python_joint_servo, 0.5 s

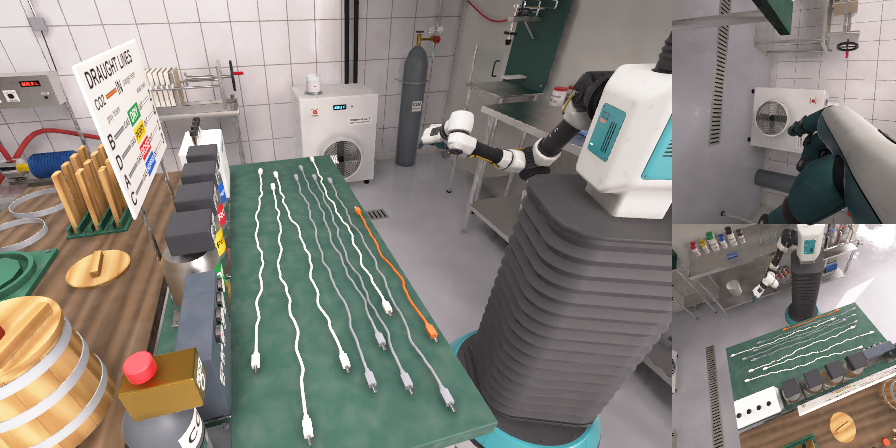R joints 0 33 119 -19 -97 10, 360 -493 943, -28 -63 -72, 92 -40 0, 72, tips 15 -12 123, 15 106 124, 6 44 75, -10 41 66, -21 39 60. Torso joints 344. Base. Camera 582 805 1444, 11 -82 -56, -99 -12 -1
arm.servo_j([0.003, 0.578, 2.085, -0.330, -1.701, 0.171])
arm.gripper.move(0.072)
arm.move_thumb(0.015, -0.012, 0.123)
arm.move_index(0.015, 0.106, 0.124)
arm.move_middle(0.006, 0.044, 0.075)
arm.move_ring(-0.010, 0.041, 0.066)
arm.move_little(-0.021, 0.039, 0.060)
torso.move(0.344)
base.move(0.000, 0.000, 0.000)

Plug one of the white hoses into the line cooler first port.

arm.servo_j([-0.001, 0.587, 2.078, -0.319, -1.695, 0.181])
arm.gripper.move(0.071)
arm.move_index(0.016, 0.106, 0.124)
arm.move_middle(0.006, 0.043, 0.075)
base.move(0.016, -0.038, 0.064)
